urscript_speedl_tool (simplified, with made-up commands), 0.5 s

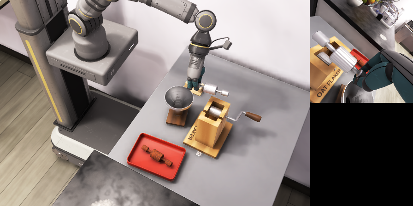R 123 884 704, 12 99 -6, -49 0 -87, 0, tips 13 33 103, 15 41 104, 6 38 59. Camera 1852, -1 81 59, 100 1 0

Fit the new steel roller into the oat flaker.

speedl(in_tool([0.038, 0.054, 0.026, 0.00, 0.00, 0.00]), a=5)
rq_move(255)
set_thumb([0.000, 0.000, 0.000])
set_index([0.000, 0.000, 0.000])
set_middle([0.000, 0.000, 0.000])
